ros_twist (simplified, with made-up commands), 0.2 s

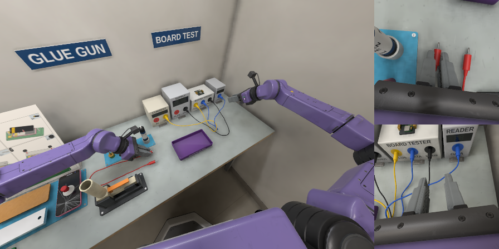R 623 -392 918, 69 32 -64, 42 -91 1, 30. L 464 101 799, 11 -58 -81, -98 -19 0, 11. Base. Head -13 48. Camera 127 -18 1334, 65 -15 -74, -23 -97 0

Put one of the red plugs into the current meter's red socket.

right_twist: {linear: {x: 0.000, y: 0.000, z: 0.000}, angular: {x: 0.00, y: 0.00, z: 0.00}}
right_gripper: {position: 0.030}
left_twist: {linear: {x: 0.005, y: -0.004, z: 0.026}, angular: {x: 0.00, y: 0.00, z: 0.07}}
left_gripper: {position: 0.000}
cmd_vel: {linear: {x: 0.000, y: 0.000}, angular: {z: 0.00}}
head: {pan: 0.00, tilt: 0.00}
